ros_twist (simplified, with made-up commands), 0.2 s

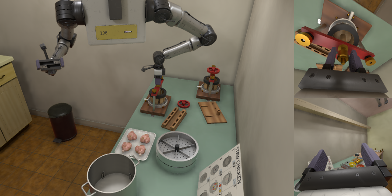R 199 -324 1330, 82 28 49, 28 -96 9, 94. L -93 261 1026, 0 0 -100, -98 22 0, 37. Base. Camera 1226 -27 1757, -83 13 -54, 16 99 0

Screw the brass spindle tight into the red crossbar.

right_twist: {linear: {x: 0.000, y: 0.000, z: 0.000}, angular: {x: 0.00, y: 0.00, z: 0.00}}
right_gripper: {position: 0.094}
left_twist: {linear: {x: 0.000, y: 0.000, z: 0.000}, angular: {x: 0.00, y: 0.00, z: 2.02}}
left_gripper: {position: 0.037}
cmd_vel: {linear: {x: 0.000, y: 0.000}, angular: {z: 0.00}}
